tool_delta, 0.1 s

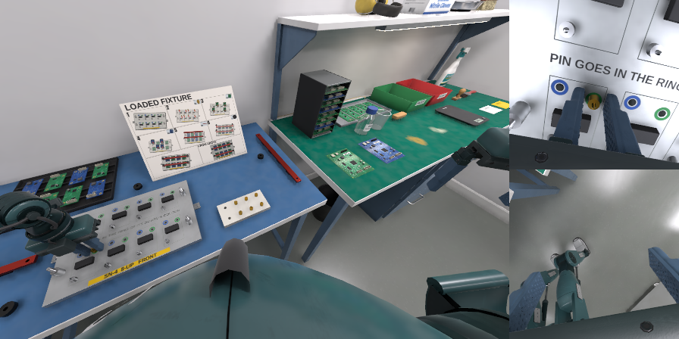R 420 264 199, 0 100 0, 96 -1 -29, 110. L -462 504 176, 0 100 -1, 90 1 43, 22. Base. Camera 533, 0 72 70, 100 0 0

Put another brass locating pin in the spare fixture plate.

R500500500500500500500 L500500490 B500500500
